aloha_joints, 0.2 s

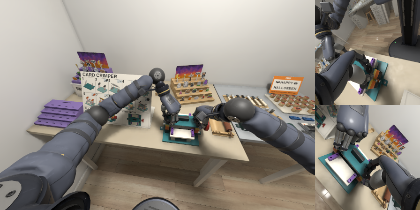R joints 66 42 -62 123 53 -83 46, 492 -96 111, 1 1 -100, 90 44 1, 22, tips 15 27 124, 24 63 125, 7 65 125, -10 40 57, -22 39 52. L joints 66 24 -53 88 100 -99 -62, 479 50 110, 0 0 -100, 55 83 0, 20, tips 18 -28 124, 23 -66 126, 6 -61 124, -9 -40 58, -22 -39 53. Torso joints 654. Base. Camera 133 19 522, 72 18 -67, 25 -97 0
[1.151, 0.417, -0.932, 1.537, 1.751, -1.721, -1.077, 0.21, 0.018, -0.028, 0.124, 0.023, -0.066, 0.126, 0.006, -0.061, 0.124, -0.009, -0.040, 0.058, -0.022, -0.039, 0.053, 1.148, 0.739, -1.077, 2.151, 0.931, -1.449, 0.803, 0.23, 0.015, 0.027, 0.124, 0.024, 0.063, 0.125, 0.007, 0.065, 0.125, -0.010, 0.040, 0.057, -0.022, 0.039, 0.052, 0.654, 0.000, 0.000, 0.000]

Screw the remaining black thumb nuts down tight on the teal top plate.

[1.126, 0.457, -0.915, 1.606, 1.709, -1.643, -0.930, 0.28, 0.017, -0.026, 0.124, 0.023, -0.069, 0.125, 0.006, -0.066, 0.124, -0.010, -0.041, 0.058, -0.021, -0.040, 0.053, 1.148, 0.765, -1.065, 2.105, 1.054, -1.355, 0.574, 0.29, 0.015, 0.025, 0.123, 0.024, 0.067, 0.125, 0.007, 0.070, 0.125, -0.010, 0.040, 0.057, -0.021, 0.039, 0.052, 0.654, 0.000, 0.000, 0.000]
